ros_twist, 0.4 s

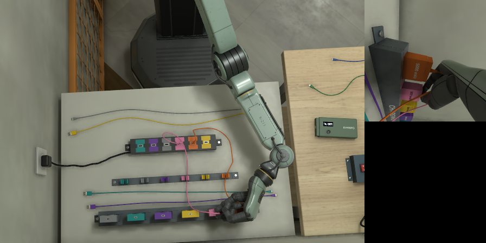R 839 73 957, 16 -93 -33, 96 7 28, 0, tips 16 49 147, 22 67 149, 8 54 76, -14 48 104. Base. Camera 803 -51 2269, -20 1 -98, 5 100 0

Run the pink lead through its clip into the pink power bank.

twist: {linear: {x: 0.000, y: -0.002, z: -0.003}, angular: {x: 0.13, y: -0.04, z: 0.00}}
gripper: {position: 0.000}
thumb: {thumb_x: 0.000, thumb_y: 0.000, thumb_z: 0.000}
index: {index_x: 0.000, index_y: 0.000, index_z: 0.000}
middle: {middle_x: 0.000, middle_y: 0.000, middle_z: 0.000}
ring: {ring_x: 0.000, ring_y: 0.001, ring_z: 0.007}
cmd_vel: {linear: {x: 0.000, y: 0.000}, angular: {z: 0.000}}
